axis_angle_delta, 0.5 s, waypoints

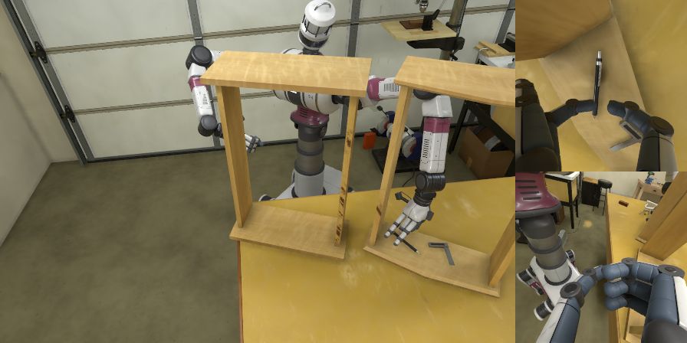R 386 -14 240, -58 68 -45, 65 72 25, 0, tips 0 1 145, 23 11 108, 0 11 108, -23 11 108. L 307 635 62, 18 -4 -98, -94 28 -19, 15, tips 0 18 128, 23 -99 133, 0 -16 130, -23 -102 129. Camera 1290 853 1137, -54 -54 -64, -66 75 -7

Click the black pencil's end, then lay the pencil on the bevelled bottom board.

right position: 0.1 0.0 0.0; thumb: 0.0 0.0 0.0; index: 0.0 0.0 0.0; middle: 0.0 0.1 0.1; ring: 0.0 0.0 0.0
left position: -9.6 -1.1 3.0; rotation: 0.41 0.66 0.63 15.6; gripper: 1.5; thumb: 0.0 0.0 0.0; index: 0.0 -0.3 -0.4; middle: 0.0 0.0 0.0; ring: 0.0 0.1 0.0
